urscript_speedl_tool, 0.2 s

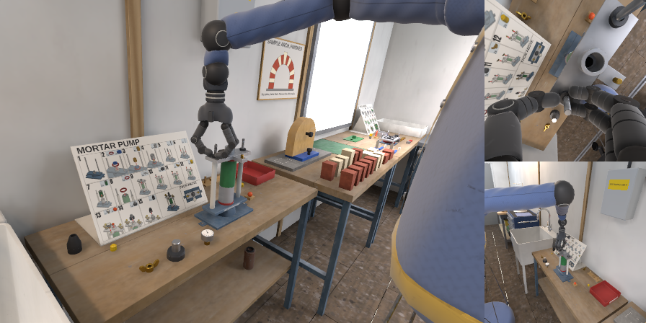R -65 284 854, 5 100 0, 97 -5 -23, 12, tips 0 -20 158, 15 15 160, -15 16 160. Base. Camera 528, 3 33 94, 100 -9 0

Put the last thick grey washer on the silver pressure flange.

speedl(in_tool([0.000, 0.000, 0.000, 0.00, 0.00, 0.00]), a=5)
rq_move(224)
set_thumb([0.000, -0.016, 0.001])
set_index([0.000, 0.018, 0.000])
set_middle([0.000, 0.018, 0.001])
set_base([0.000, 0.000, 0.00])
